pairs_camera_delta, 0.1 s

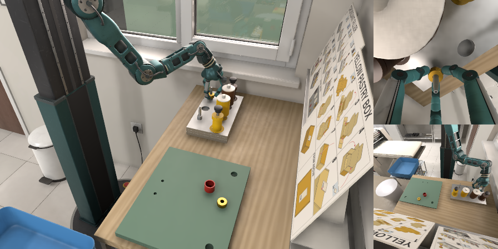R 116 -145 1390, 1 79 61, -100 1 0, 31, tips 0 -24 152, 21 12 153, -21 12 153. Base. Camera 810, -1 -79 -61

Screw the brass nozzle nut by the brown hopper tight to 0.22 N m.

position x=+0 y=+0 z=+0 rotation rx=+0.1 ry=+15.4 rz=+12.0 grip=-16 thumb thumb_x=+0 thumb_y=+4 thumb_z=-2 index index_x=-6 index_y=-3 index_z=-3 middle middle_x=+7 middle_y=-4 middle_z=-3 | base forward=+0 left=+0 turn_left=+0.0
